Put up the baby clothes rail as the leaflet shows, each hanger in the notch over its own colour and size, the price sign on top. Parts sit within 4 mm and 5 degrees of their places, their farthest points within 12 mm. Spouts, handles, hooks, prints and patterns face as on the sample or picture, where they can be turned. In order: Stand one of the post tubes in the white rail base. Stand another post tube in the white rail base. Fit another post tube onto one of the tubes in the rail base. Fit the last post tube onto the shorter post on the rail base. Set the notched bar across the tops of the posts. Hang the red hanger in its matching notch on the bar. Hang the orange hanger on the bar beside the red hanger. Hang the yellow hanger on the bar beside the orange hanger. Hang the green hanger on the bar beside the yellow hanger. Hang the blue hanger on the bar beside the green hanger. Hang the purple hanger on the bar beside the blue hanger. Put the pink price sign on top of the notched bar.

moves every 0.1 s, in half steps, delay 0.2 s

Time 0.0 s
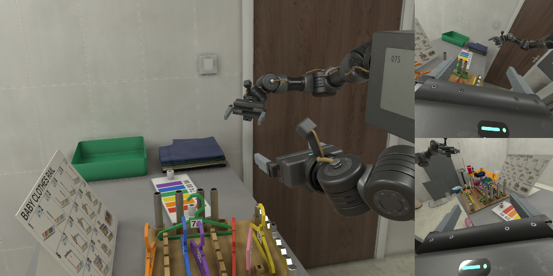C517 R529589588469517407405489530110e618570652 L539568445474508596595488527110e619577361

hold
R500494500 L500494500
R500482500e500482500 L500482500e500482500
R500464500e500464500 L500464500e500464500
R500450500e500454500 L502450500e500454500
R502446500e500454500 L502446500e498452500
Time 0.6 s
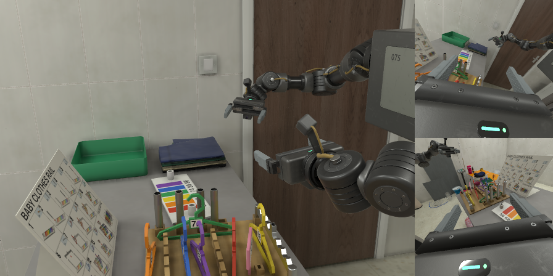C517 R529586588469517407405489530110e618569653 L539565445474508596595488527110e619576361

R502448500e500454500 L500448500e498452500
R500454500e500454500 L500454500e500454500
R500458500e500454500 L500458500e502456500
R500468500e500456500 L500470500e504460500
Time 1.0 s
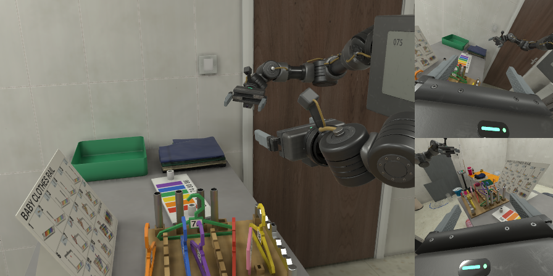C517 R529575588469517407405489530110e618560653 L539554445474508596595488527110e618566361

L500486500
hold
hold
hold
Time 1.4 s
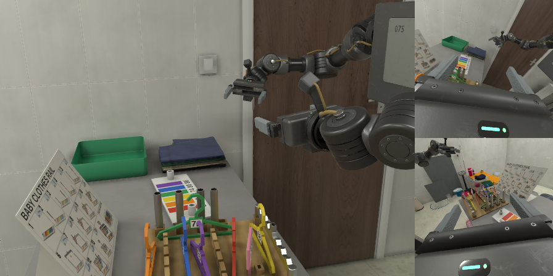C517 R530570588469517407405489530110e618551653 L539549445474508596596488527110e619558361

hold
hold
B500500494
B500500484
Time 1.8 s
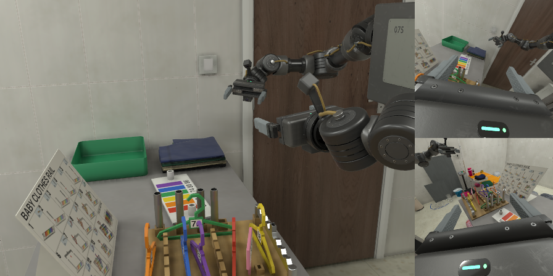C517 R529570588469517407405489530110e618552653 L539549445474508596595488527110e619558361

B500500471
L500498504 B500500460
R502500504 B500500450
R502500504 L500498504 B500500441
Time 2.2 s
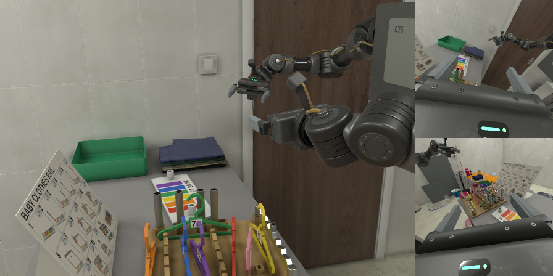C517 R534570595464517408407489535110e624552654 L536549451479508597597488522110e613558363

B500500434
L500500502 B500500427
R502498502 B500500422
B500500420
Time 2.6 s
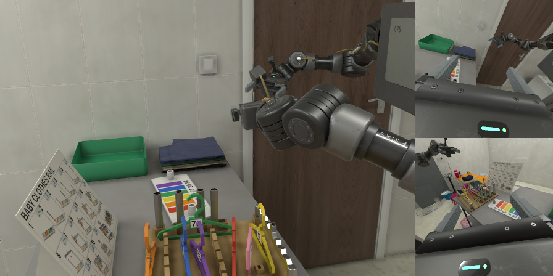C517 R552570616448517416415489551110e649552658 L529549474496508600599488505110e590558373

B500500418
B500500418
B500500421
B500500426
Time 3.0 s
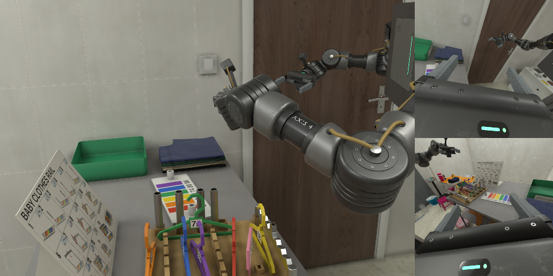C517 R581570638430517431429489569110e685551656 L525549506520508598597488481110e561558392

R499500498 B500500430
B500500437
R499500498 B500500446
B500500456
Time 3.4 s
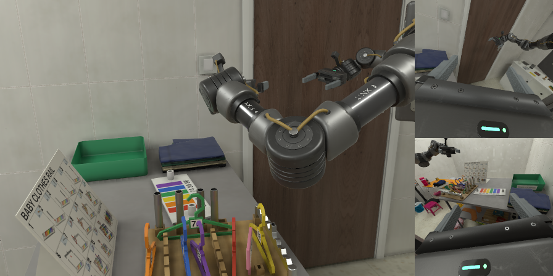C517 R611570652417517447445489583110e717551647 L528549535540508591591488461110e539558417

L499500496 B500500468
R497498497 B500500480
hold
R494498497 L497500497 B502500505
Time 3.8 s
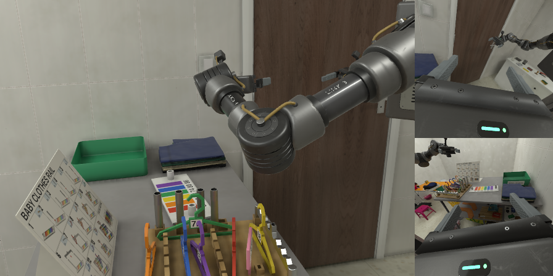C517 R629570656411517457455489589110e736552638 L533549550551508586586488450110e528558433

B507500520
R497500500 B513500536
R493502502 L493502499 B518501550
L492504497 B522501561
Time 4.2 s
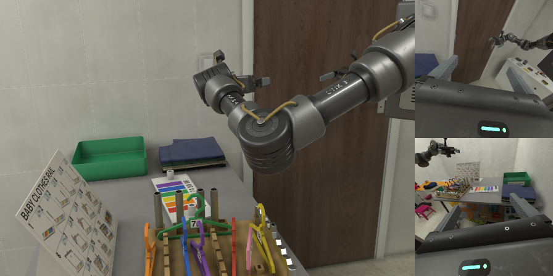C517 R620570656413517454452489587110e728552642 L530549545547508588588489454110e529558430

R493500498 B525502569
R496498495 L499500496 B527502574
B528502575
B527502571
